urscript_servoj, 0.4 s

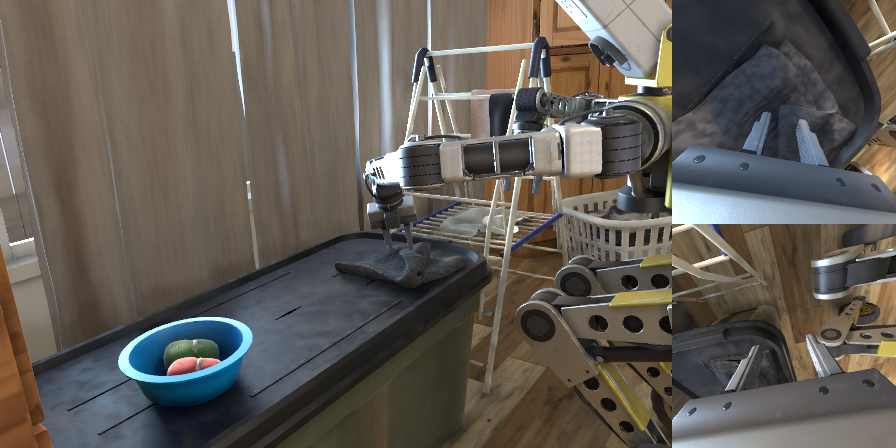R joints 86 45 -75 130 -84 89 -5, 319 -96 605, 0 20 -98, -100 0 0, 61. L joints 86 34 -99 77 103 -67 -18, 528 130 488, 0 -30 -95, -84 -51 16, 37. Torso joints 11. Camera -188 1173 917, 64 -72 -28, -76 -64 -7
servoj([1.4930, 0.7812, -1.3100, 2.2637, -1.4646, 1.5587, -0.0808]) # right
rq_move(113) # right
servoj([1.5031, 0.5885, -1.7239, 1.3373, 1.7985, -1.1669, -0.3207]) # left
rq_move(169) # left
set_torso([0.011])

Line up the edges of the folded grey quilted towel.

servoj([1.4934, 0.7812, -1.3095, 2.2633, -1.4638, 1.5588, -0.0811]) # right
servoj([1.4668, 0.5829, -1.7227, 1.3209, 1.7868, -1.1387, -0.3374]) # left
